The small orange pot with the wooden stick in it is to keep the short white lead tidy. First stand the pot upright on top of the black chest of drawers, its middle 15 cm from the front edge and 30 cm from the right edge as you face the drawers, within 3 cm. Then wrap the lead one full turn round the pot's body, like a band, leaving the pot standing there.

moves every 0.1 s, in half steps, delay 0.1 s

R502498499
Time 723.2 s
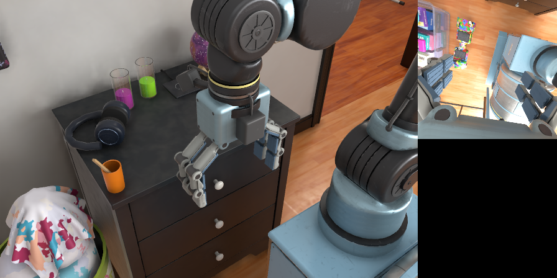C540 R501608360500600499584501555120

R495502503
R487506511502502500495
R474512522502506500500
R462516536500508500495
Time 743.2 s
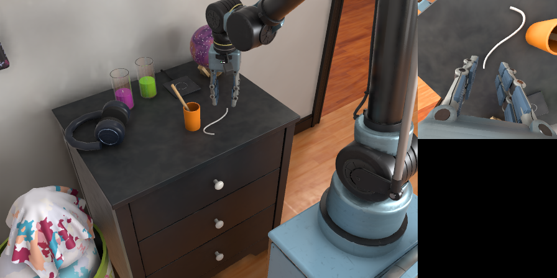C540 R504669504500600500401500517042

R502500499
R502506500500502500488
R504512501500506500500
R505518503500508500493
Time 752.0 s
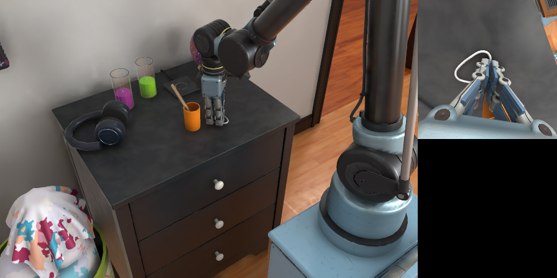C540 R496678489500600500475500403007

R502490499500498500503
R503484503500496500500
R510478509500484500504
R518476517500466500500
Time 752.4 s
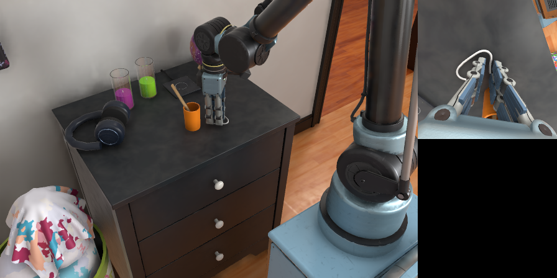C540 R497675490500600500478500403017

R526480527500450500500
R534488537500436500500
R539492543500428500500
R539492541500428500500
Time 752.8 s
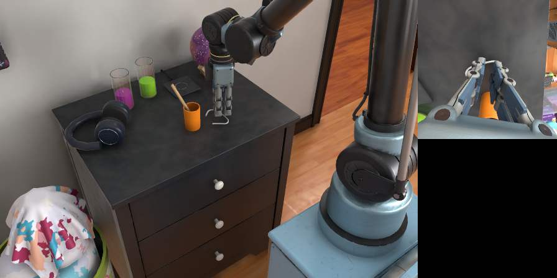C540 R503672497500600500517500402017

R533494533500440500500
R523496524502456500500
R513496514502474499500
hold
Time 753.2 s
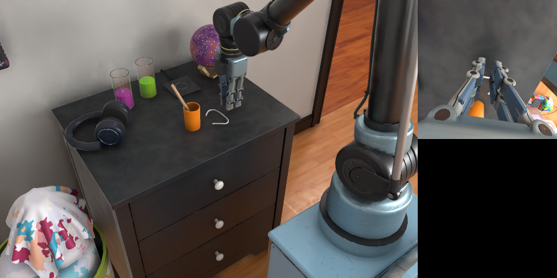C540 R509672504499600500554500416017

R500498500500498500500
R500498498
hold
R502502499
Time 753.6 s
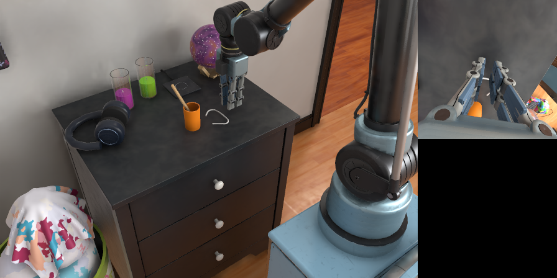C540 R509672504500600500556500417017

R502510500
R503518503
R503522503
R502520500
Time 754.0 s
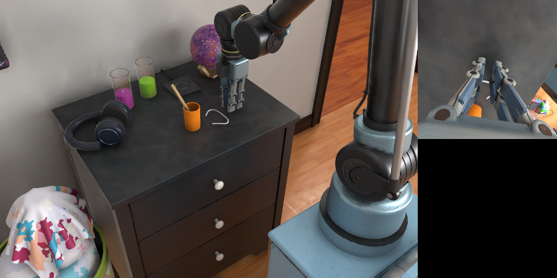C540 R510676504500600500556500417017

R499512498
R492504492
R485500488
R475498483500502500500
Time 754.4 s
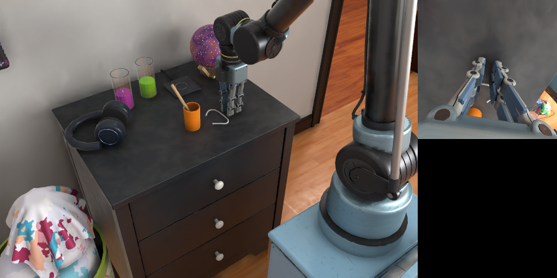C540 R508678504500600500556500417017

R466496479
R463496476500504500500
R463496476500504500500
R467498477
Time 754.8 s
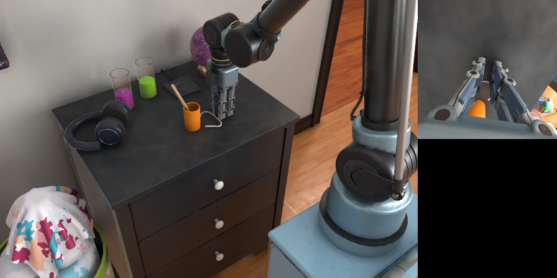C540 R501678499500600500554500416017

R472498481
R475498483
R477496486
R479496484
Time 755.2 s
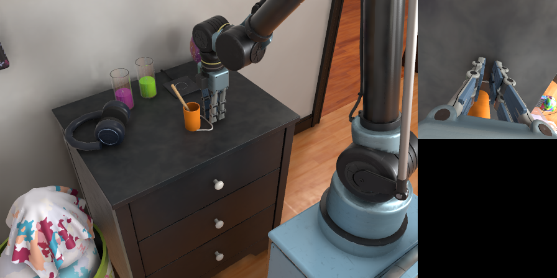C540 R495678495500600500554500416017

R481498487
R486498490
hold
R499496498500502500510
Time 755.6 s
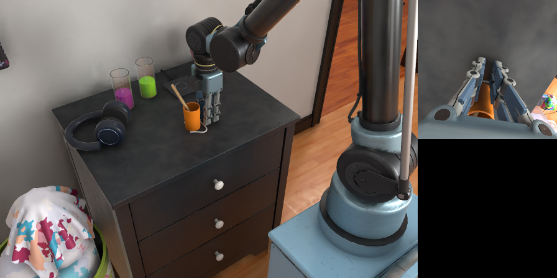C540 R491678493500600500554500416017

R502498500
R504498501500500500527
R506498501
hold
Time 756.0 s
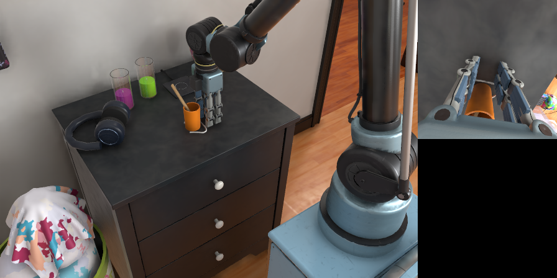C540 R492678493500600500553500415046

hold
R500498500500500500517
R500500500
R500500498500500500511
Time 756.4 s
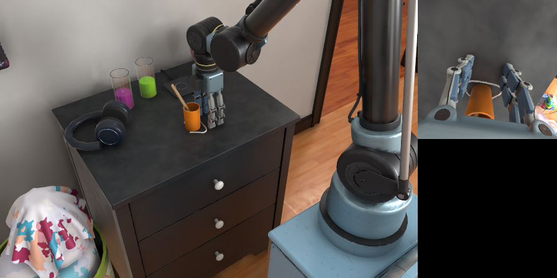C540 R492678494500600500553500415064

hold
R500498498
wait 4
R499498498
R495498495
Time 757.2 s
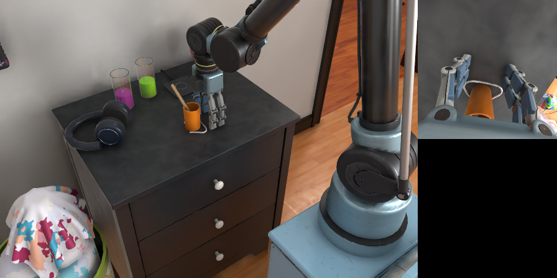C540 R492678494500600500553500415069

R492498492
R492496492
R492496492500500500497
R493496494
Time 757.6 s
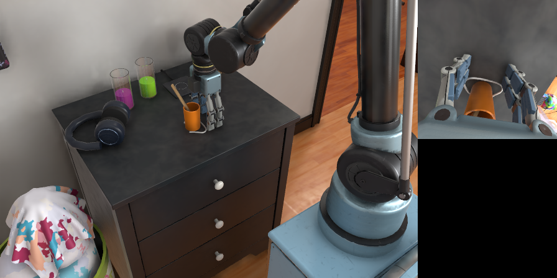C540 R490678492500600500553500415069

R495498497500500500492
R495498497
R495498495500500500495
R493498494
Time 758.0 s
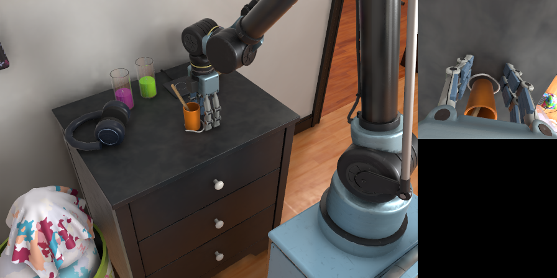C540 R489678492500600500553500415059

R491498494500500500494
R491498494
R491498494500500500497
R493498494
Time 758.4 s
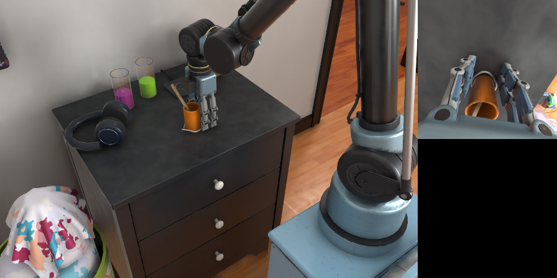C540 R487677491500600500553500415050

R495498497
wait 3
R500498498
hold
R499498498
hold
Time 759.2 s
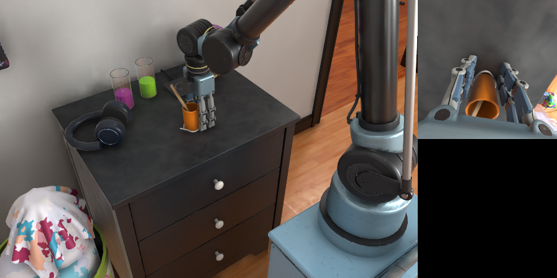C540 R486677490500600500553500415049

hold
hold
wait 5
R500498498502500500505
hold
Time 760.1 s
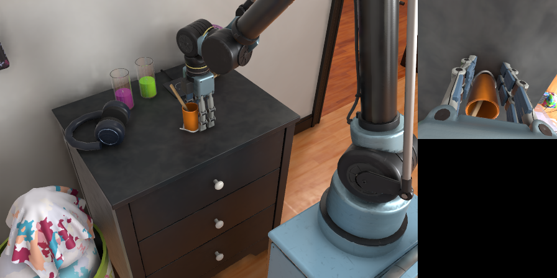C540 R486677490500600500553500415049

hold
hold
R502498499500500500510
R502500499
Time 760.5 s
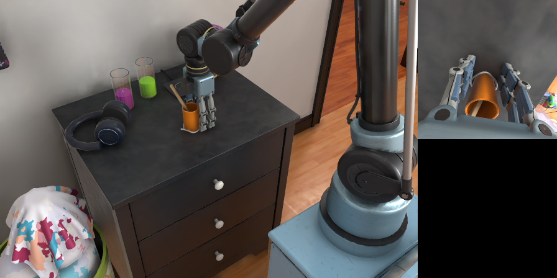C540 R486678490500600500553500415057

R502500500500500500510
R500500500
R500500498500500500504
hold
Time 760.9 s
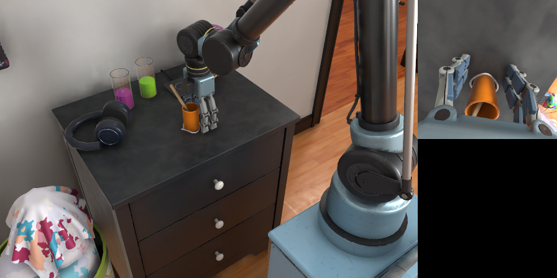C540 R486678490500600500553500415076

hold
hold
R502492500
R502484500
R504470501500500500503
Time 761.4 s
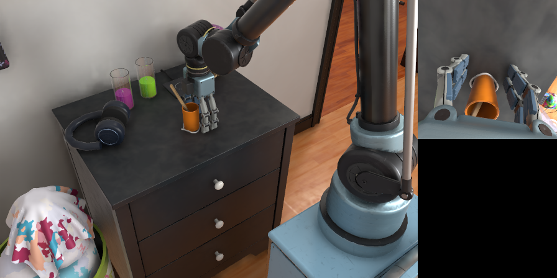C540 R486677490500600500553500415076

R504456501
R504436501
R504420501
R504408499
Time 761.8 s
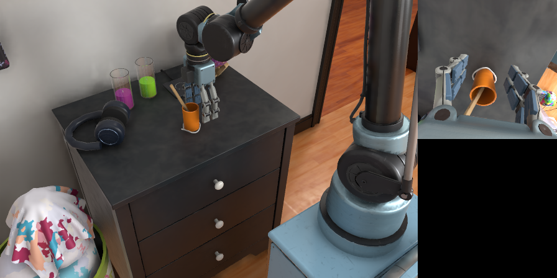C540 R487664491500600500553500415079

R504400499
R504394501
R504396501
R502406500
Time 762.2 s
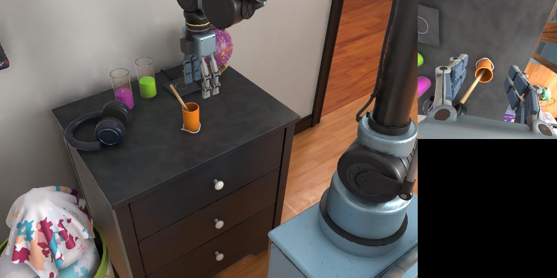C540 R487643491500600500553500415079

R502422499
R502444500
R502464499
R500482500
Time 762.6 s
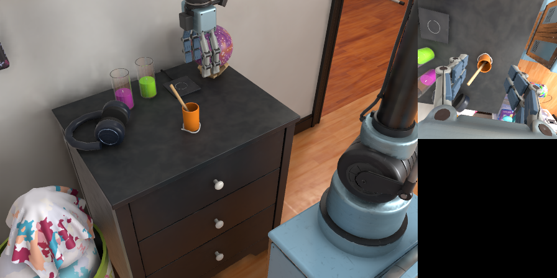C540 R488631491500600500553500415079

R500492498
hold
hold
hold
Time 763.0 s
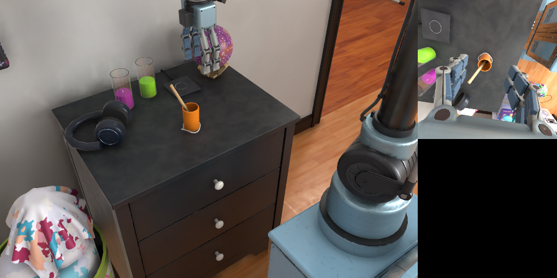C540 R488630491500600500553500415079

hold
hold
hold
hold
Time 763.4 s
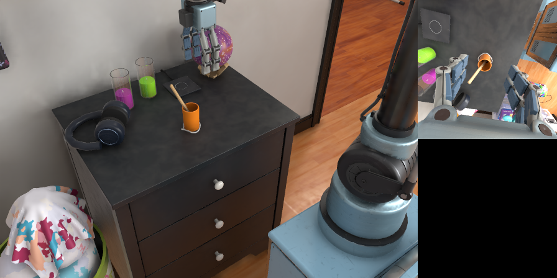C540 R488630491500600500553500415079

hold
hold
hold
hold
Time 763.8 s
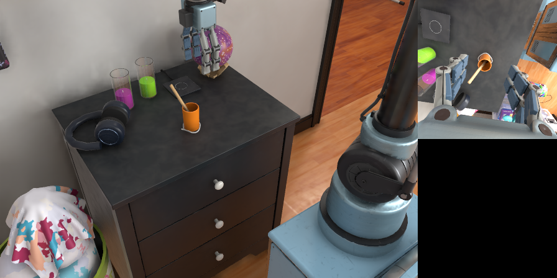C540 R488630491500600500553500415079

done
